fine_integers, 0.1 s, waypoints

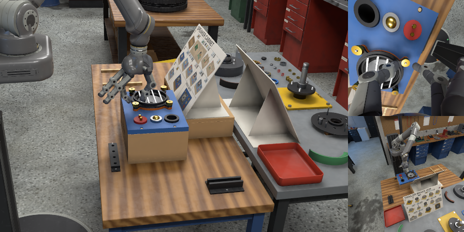R 453 -22 999, -5 -1 -100, -98 -18 5, 33, tips 0 -30 176, 30 124 157, 0 27 178, -30 125 157. Base. Camera 168 -1448 1694, 26 84 -47, 96 -27 5
45346,-2239,99916,23788,-19908,-560,3343,0,-2963,17622,3034,12438,15694,0,2710,17822,-3034,12465,15685,0,0,0

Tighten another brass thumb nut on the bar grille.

45384,-2297,99954,26031,-16816,-465,3179,0,-2940,17610,3034,12405,15761,0,2696,17826,-3034,12431,15724,-27,0,-1
